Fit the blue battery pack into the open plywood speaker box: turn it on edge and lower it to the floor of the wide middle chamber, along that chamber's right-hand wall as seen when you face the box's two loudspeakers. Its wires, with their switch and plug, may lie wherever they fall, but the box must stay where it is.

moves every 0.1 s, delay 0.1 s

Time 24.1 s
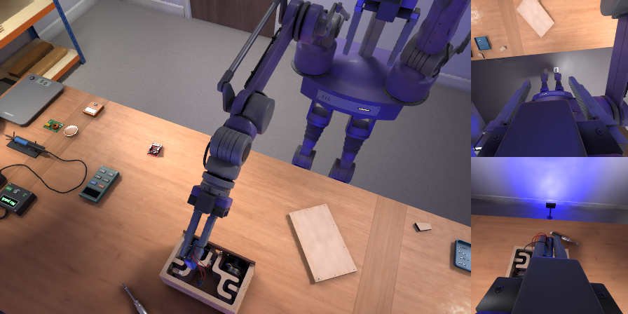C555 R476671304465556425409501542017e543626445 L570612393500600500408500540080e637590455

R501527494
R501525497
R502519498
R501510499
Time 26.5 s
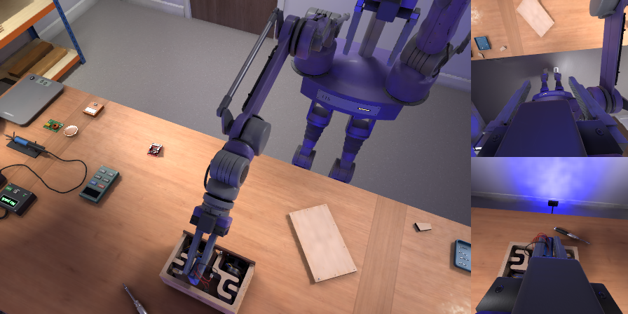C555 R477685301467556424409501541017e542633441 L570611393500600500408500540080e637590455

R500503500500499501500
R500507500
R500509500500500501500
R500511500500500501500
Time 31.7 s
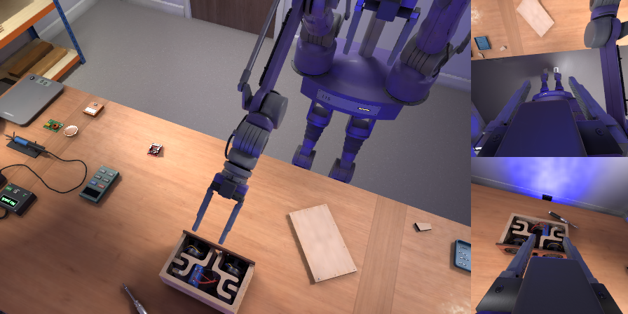C555 R484686322459558429410486541050e549612453 L570611393500600500408500540080e637590455

R503522479504503491464
R502520480504503493500 L500500500
R499517483502502496500
R496514485501500498500
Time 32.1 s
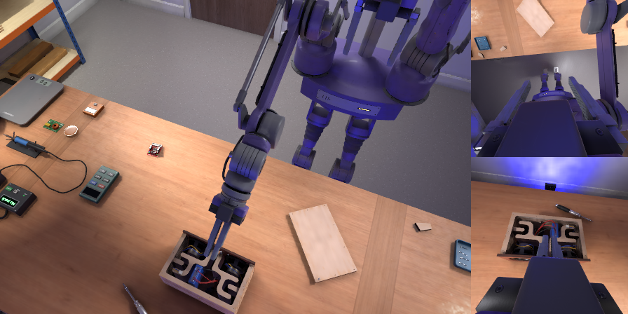C555 R485696313464567435410495544000e547623445 L570611393500600500408500540080e637590455

R494512486
R493512487500500500500
R493513487
R493513487
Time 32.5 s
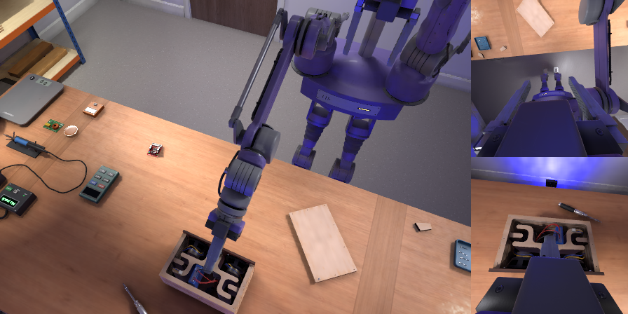C555 R483702307465569436410496544000e544633439 L570611393500600500408500540080e637590455

R493512489
R494510492
R494506496
R495502499
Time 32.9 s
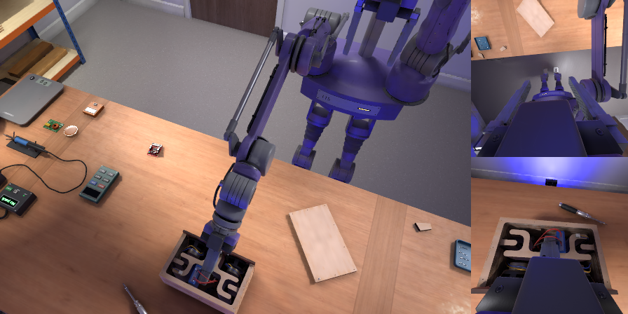C555 R480707302465569436411496545000e543643436 L570611393500600500408500540080e637590455

R496500501
R497500501
R498500501
hold
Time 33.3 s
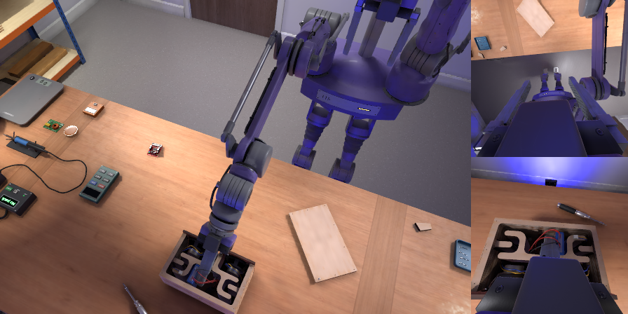C555 R478707302465568436411496545000e542645435 L570611393500600500408500540080e637590455

hold
hold
R502498502
R504495505
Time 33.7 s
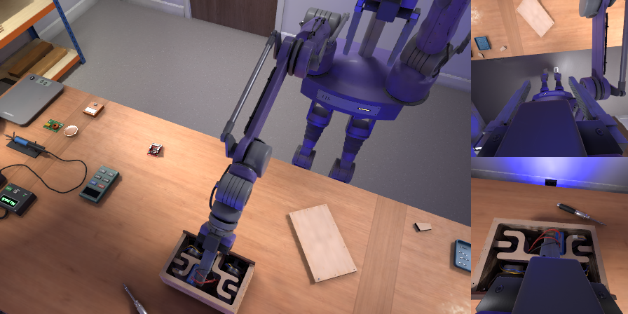C555 R478707302465568436411496544000e542645435 L570611393500600500408500540080e637590455

R506491508
R508488510499500500500
R510484514
R512481518500500500514
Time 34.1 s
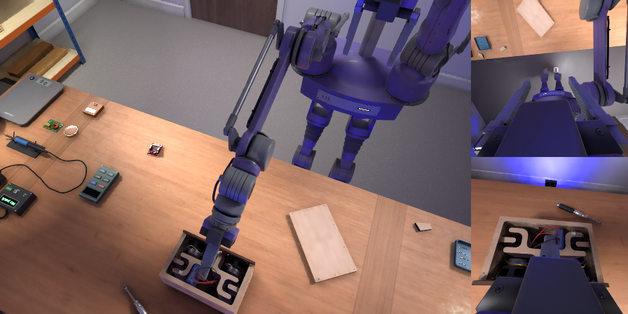C555 R481704305465568435411497545000e543637438 L570611393500600500408500540080e637590455

R513477522500500500510
R514473524500500500540
R515470525500500500540
R514470525501500500540
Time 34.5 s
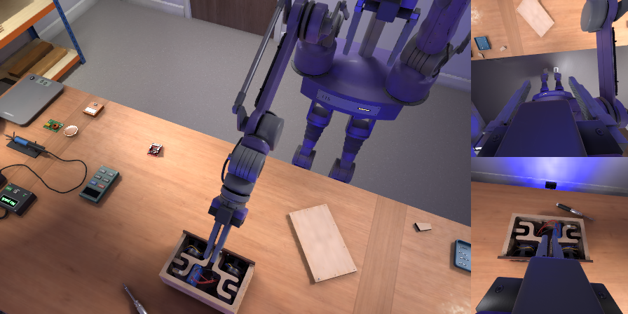C555 R486694315465568435411497545010e547621446 L570612393500600500408500540080e637590455

R511474521501500500540
R508480516500500500540
R505489509500500500530
hold
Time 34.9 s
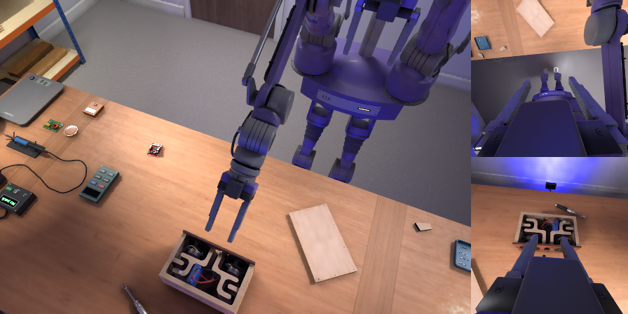C555 R491683324465568435411496544055e551610455 L570611393500600500408500540080e637590455

hold
hold
hold
hold
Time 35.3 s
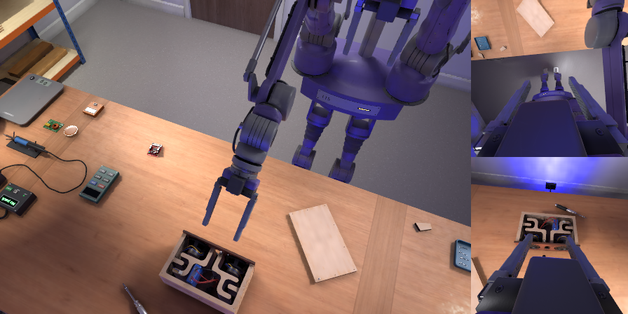C555 R492682325465568435411496544070e552609456 L570611393500600500408500540080e637590455

hold
hold
hold
hold
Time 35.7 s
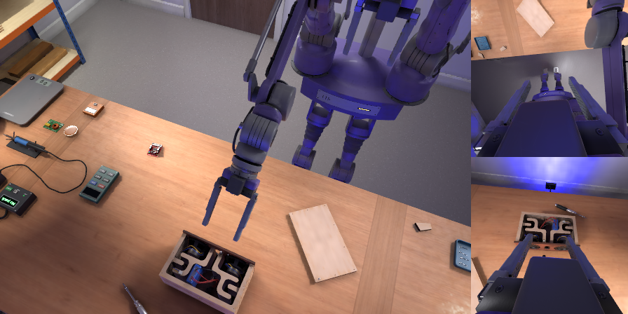C555 R492682325465568435411496544070e552609456 L570611393500600500408500540080e637590455

hold
hold
hold
hold
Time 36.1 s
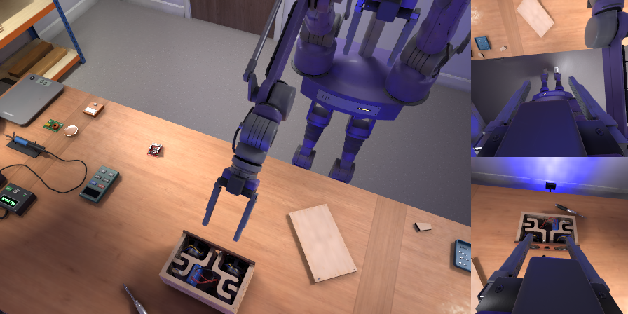C555 R491682325465568435411496544070e552609456 L570611393500600500408500540080e637590455

done
